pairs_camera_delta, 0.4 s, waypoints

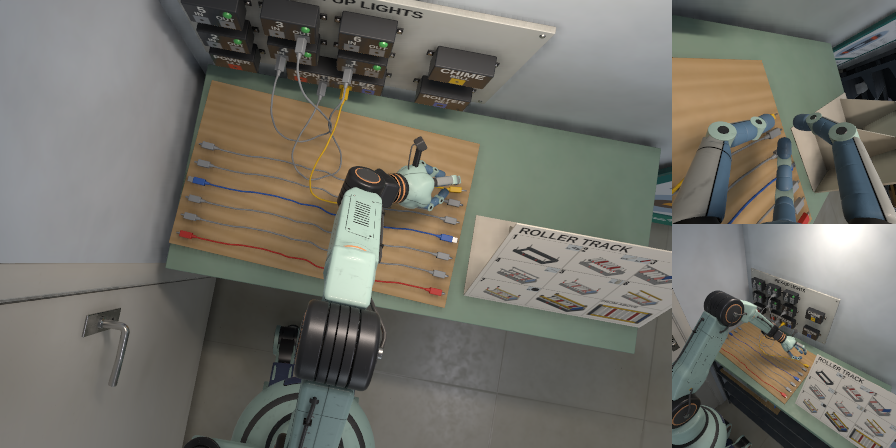R 237 -89 1063, 76 -12 64, 46 80 -39, 26, tips 0 -21 147, 18 10 147, -18 11 147. Base. Camera 2015, 2 -8 -100

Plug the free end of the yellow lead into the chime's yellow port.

position x=+10 y=+5 z=+48 rotation rx=-3.2 ry=+0.0 rz=+11.6 grip=+1 index index_x=+0 index_y=+0 index_z=-1 middle middle_x=-1 middle_y=+0 middle_z=+0 | base forward=+0 left=+0 turn_left=+0.0
